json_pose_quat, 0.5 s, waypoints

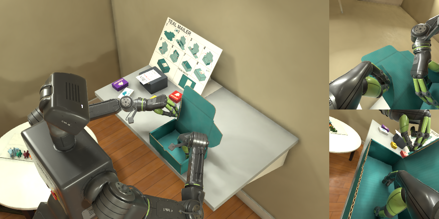R 510 -8 817, 0 1 -100, 40 92 1, 66, tips 15 6 125, 24 88 125, 6 87 125, -10 40 66, -21 39 60. L 555 112 939, 57 -56 -60, -43 42 -80, 0, tips 15 -41 124, 24 -50 125, 6 -49 125, -9 -41 60, -21 -40 55. Base. Camera -168 -710 2047, 45 55 -70, 77 -64 -1
{"right": {"position": [0.510, -0.008, 0.817], "rotation": [0.002, 0.203, 0.979, 0.003], "gripper": 0.066, "thumb": [0.015, 0.006, 0.125], "index": [0.024, 0.088, 0.125], "middle": [0.006, 0.087, 0.125], "ring": [-0.010, 0.040, 0.066], "little": [-0.021, 0.039, 0.060]}, "left": {"position": [0.555, 0.112, 0.939], "rotation": [0.172, -0.345, 0.826, -0.411], "gripper": 0.000, "thumb": [0.015, -0.041, 0.124], "index": [0.024, -0.050, 0.125], "middle": [0.006, -0.049, 0.125], "ring": [-0.009, -0.041, 0.060], "little": [-0.021, -0.040, 0.055]}, "base": [0.000, 0.000, 0.000]}

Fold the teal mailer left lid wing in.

{"right": {"position": [0.506, -0.011, 0.800], "rotation": [-0.003, 0.201, 0.980, 0.004], "gripper": 0.069, "thumb": [0.016, 0.005, 0.124], "index": [0.024, 0.087, 0.125], "middle": [0.007, 0.093, 0.126], "ring": [-0.010, 0.040, 0.065], "little": [-0.021, 0.039, 0.059]}, "left": {"position": [0.563, 0.159, 0.939], "rotation": [0.095, -0.213, 0.887, -0.398], "thumb": [0.015, -0.043, 0.122], "index": [0.024, -0.048, 0.125], "middle": [0.006, -0.049, 0.124], "ring": [-0.010, -0.040, 0.060], "little": [-0.020, -0.040, 0.054]}, "base": [0.000, 0.000, 0.001]}
